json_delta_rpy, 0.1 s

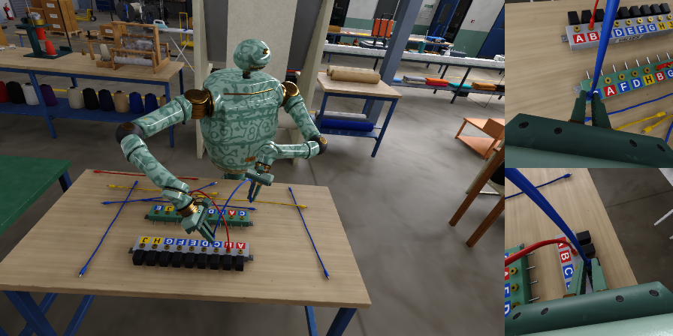R 513 -361 137, 43 42 -80, 80 -58 12, 12. L 376 -118 127, 27 -45 -85, -84 -55 3, 11. Base. Camera 1107 -604 870, -70 45 -56, 49 87 9

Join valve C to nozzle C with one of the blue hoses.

{"right": {"position": {"x": -5.7, "y": 4.7, "z": -12.4}, "rotation": {"roll": 2.7, "pitch": 0.2, "yaw": -2.1}, "grip": 0.00}, "left": {"position": {"x": 2.9, "y": -9.8, "z": -7.5}, "rotation": {"roll": -2.3, "pitch": -2.1, "yaw": -0.8}, "grip": 0.00}}
